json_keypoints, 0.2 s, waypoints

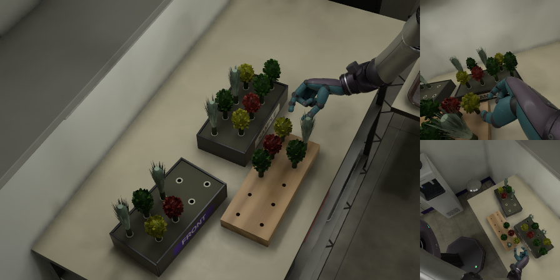R 527 -309 102, 34 73 -60, 91 -42 0, 18, tips 15 24 125, 15 70 125, 6 44 74, -10 40 66, -22 39 59. Base. Camera 282 682 1257, 29 -55 -78, -91 -40 -6
{"arm": {"points": [486.6, -395.9, 174.2, 510.2, -300.7, 102.5, 544.8, -316.9, 102.5], "thumb": [15.2, 23.7, 124.6], "index": [15.3, 70.1, 125.2], "middle": [6.1, 43.8, 74.4], "ring": [-10.0, 40.0, 65.9], "little": [-21.6, 38.7, 59.5]}, "base": [0.0, 0.0, 0.000]}

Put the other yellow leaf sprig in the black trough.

{"arm": {"points": [492.9, -380.7, 160.3, 516.4, -285.4, 88.6, 551.3, -301.7, 88.6], "thumb": [15.4, 23.8, 124.6], "index": [14.6, 70.5, 125.3], "middle": [6.0, 44.1, 74.2], "ring": [-10.0, 39.9, 66.0], "little": [-21.4, 38.6, 59.4]}}
